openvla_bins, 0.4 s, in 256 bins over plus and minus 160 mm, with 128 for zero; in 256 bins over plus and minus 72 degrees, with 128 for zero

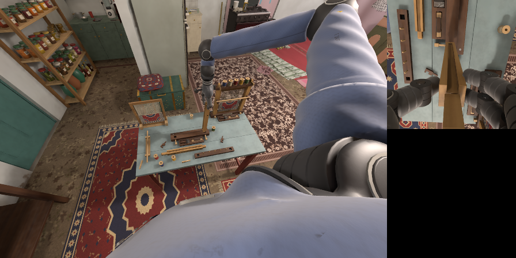R 98 -170 907, 9 57 82, -19 -80 57, 27, tips 0 -25 176, 15 24 178, -15 24 177. Base. Head -23 53. Camera 999, 0 -59 -81

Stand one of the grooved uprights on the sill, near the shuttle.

130 128 130 128 127 127 21 128 128 128 128 128 128 128 128 128 128 128 128 128 128
